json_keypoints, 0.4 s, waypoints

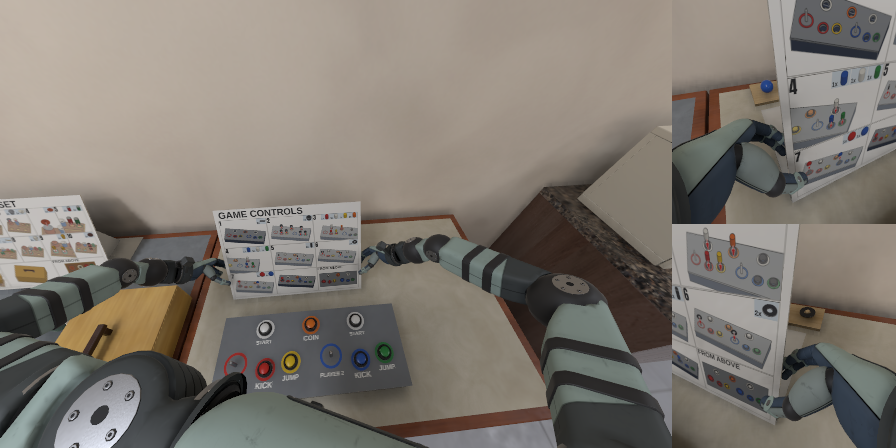R 505 50 876, -51 56 -66, 86 33 -38, 34, tips 13 16 105, 20 62 106, 5 62 106, -8 34 56. L 356 435 875, 1 -76 -65, -87 -33 37, 34, tips 13 -16 105, 20 -62 106, 5 -62 106, -8 -34 55. Base. Head 16 49. Camera 129 24 1518, 63 18 -76, 28 -96 0
{"right": {"points": [566.2, -16.7, 954.4, 482.3, 41.3, 885.8, 528.6, 59.3, 865.3], "thumb": [12.8, 16.0, 104.6], "index": [19.7, 62.4, 105.7], "middle": [5.5, 62.4, 105.5], "ring": [-8.1, 34.0, 55.6]}, "left": {"points": [354.4, 526.2, 953.7, 332.4, 426.4, 885.2, 379.1, 444.4, 865.3], "thumb": [12.6, -15.9, 104.5], "index": [20.0, -62.3, 105.7], "middle": [5.2, -62.4, 105.6], "ring": [-8.1, -34.0, 55.2]}, "base": [0.0, 0.0, 0.000], "head": [0.280, 0.858]}

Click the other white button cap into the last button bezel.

{"right": {"points": [547.1, -11.3, 950.0, 463.1, 46.8, 881.5, 509.7, 64.8, 860.9], "thumb": [12.9, 16.1, 104.6], "index": [19.8, 62.8, 105.7], "middle": [5.5, 63.1, 106.2], "ring": [-8.1, 34.0, 55.7]}, "left": {"points": [343.9, 510.6, 949.9, 322.1, 410.9, 881.3, 368.7, 428.8, 861.5], "thumb": [12.7, -15.5, 104.5], "index": [20.0, -62.8, 106.1], "middle": [5.3, -62.8, 105.9], "ring": [-8.1, -34.3, 55.2]}, "base": [0.2, 0.1, -0.001], "head": [0.277, 0.858]}
